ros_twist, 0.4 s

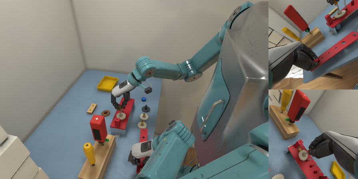R 463 -60 130, 2 3 -100, 93 38 3, 0, tips 15 42 124, 24 59 125, 6 52 125. L 313 129 63, 0 0 -100, -98 -22 0, 7, tips 16 -36 124, 24 -57 125, 6 -59 124. Base. Camera 254 418 657, 22 -74 -63, -96 -29 0

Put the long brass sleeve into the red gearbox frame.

right_twist: {linear: {x: -0.003, y: -0.005, z: -0.008}, angular: {x: 0.07, y: -0.06, z: 0.00}}
right_gripper: {position: 0.000}
right_thumb: {thumb_x: 0.000, thumb_y: 0.000, thumb_z: 0.000}
right_index: {index_x: 0.000, index_y: 0.000, index_z: 0.000}
right_middle: {middle_x: 0.000, middle_y: 0.000, middle_z: 0.000}
left_twist: {linear: {x: 0.000, y: 0.000, z: 0.000}, angular: {x: 0.00, y: 0.00, z: 0.00}}
left_gripper: {position: 0.000}
left_thumb: {thumb_x: -0.004, thumb_y: 0.000, thumb_z: 0.001}
left_index: {index_x: 0.002, index_y: -0.003, index_z: 0.000}
left_middle: {middle_x: -0.001, middle_y: 0.002, middle_z: 0.000}
cmd_vel: {linear: {x: 0.000, y: 0.000}, angular: {z: 0.000}}
